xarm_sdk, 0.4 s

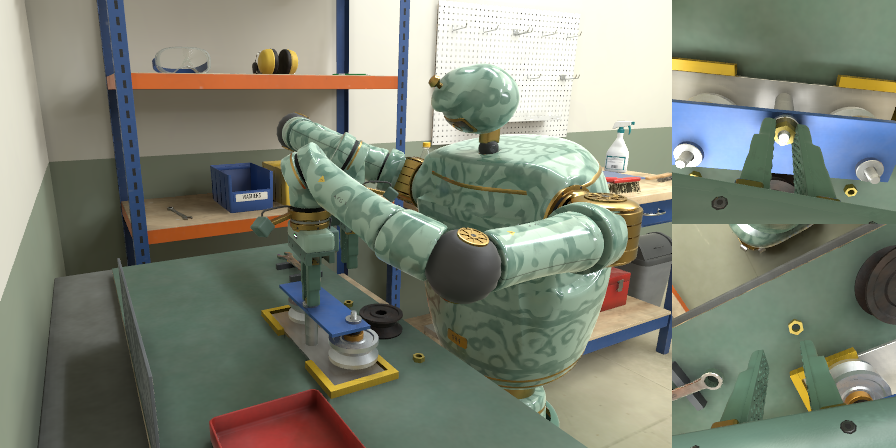R 351 -118 115, -1 1 -100, 22 98 0, 29. L 497 11 114, 0 0 -100, -14 -99 0, 16. Base. Camera 822 716 446, -45 -85 -26, -88 47 0
right.set_servo_cartesian([350.7, -118.4, 114.7, 179.8, -0.7, 167.6])
right.set_gripper_position(224)
left.set_servo_cartesian([497.0, 10.6, 113.9, -179.9, 0.0, -8.1])
left.set_gripper_position(126)
base.move(0.0, 0.0, 0.0)

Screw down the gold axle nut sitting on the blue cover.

right.set_servo_cartesian([350.7, -118.6, 114.7, 179.8, -0.8, 167.5])
left.set_servo_cartesian([495.8, 9.9, 113.5, -179.9, 0.1, -61.7])
left.set_gripper_position(2)
